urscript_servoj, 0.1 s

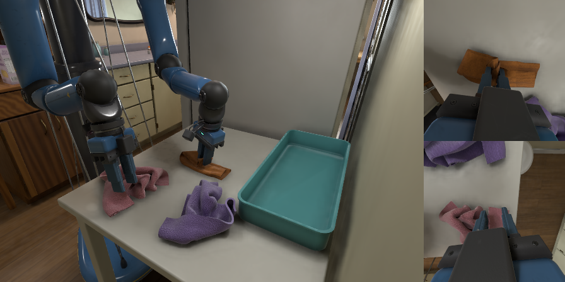R joints 4 -11 119 -3 -95 -15, 410 -252 878, 22 -6 -97, 17 -98 10, 33. L joints -27 21 71 2 -104 100, 466 8 829, -20 7 -98, 93 -30 -21, 17. Torso joints 732. Base. Camera 824 -530 1218, -47 76 -45, 85 53 0
servoj([0.0782, -0.1888, 2.0743, -0.0458, -1.6592, -0.2679]) # right
rq_move(165) # right
servoj([-0.4789, 0.3674, 1.2467, 0.0304, -1.8221, 1.7383]) # left
rq_move(210) # left
set_torso([0.732])
set_base([0.000, 0.000, 0.0000])

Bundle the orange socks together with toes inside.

servoj([-0.4788, 0.3681, 1.2450, 0.0306, -1.8215, 1.7393]) # left
rq_move(190) # left
set_base([0.000, 0.000, -0.0002])
